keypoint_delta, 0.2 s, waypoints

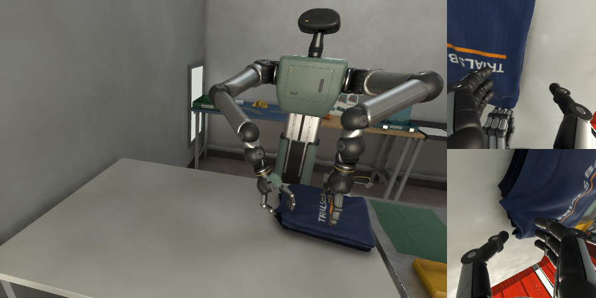R 253 557 736, 51 84 -20, 86 -49 14, 44, tips 0 -32 145, 23 30 146, 0 30 146, -23 30 146. L 395 492 657, -1 100 0, -27 0 -96, 99, tips 0 59 145, 23 -57 147, 0 -57 147, -23 -58 146. Base. Camera 645, 3 41 91, 100 -6 0

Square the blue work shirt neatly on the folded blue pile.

R492494501496502499504498500t500500500i500500500m500500500r500500500 L500500500499500496501500504t500500500i500500500m500500500r500500500
